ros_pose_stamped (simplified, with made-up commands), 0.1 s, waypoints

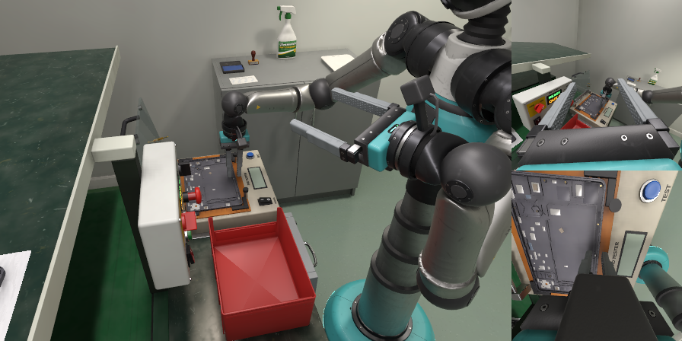R 426 -306 77, 4 1 -100, -100 1 -4, 18. L 346 105 488, 45 -89 -7, -85 -45 27, 80. Camera 540 563 745, -16 -78 -60, -98 21 0
right_pose: {position: {x: 0.4259, y: -0.3059, z: 0.0771}, orientation: {x: -0.703, y: 0.711, z: -0.011, w: 0.019}}
right_gripper: {position: 0.0180}
left_pose: {position: {x: 0.3458, y: 0.1046, z: 0.4884}, orientation: {x: 0.669, y: -0.295, z: 0.527, w: 0.433}}
left_gripper: {position: 0.0800}

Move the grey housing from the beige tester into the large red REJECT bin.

right_pose: {position: {x: 0.4219, y: -0.3066, z: 0.0723}, orientation: {x: -0.703, y: 0.711, z: -0.016, w: 0.021}}
left_pose: {position: {x: 0.3457, y: 0.1046, z: 0.4885}, orientation: {x: 0.669, y: -0.295, z: 0.527, w: 0.432}}
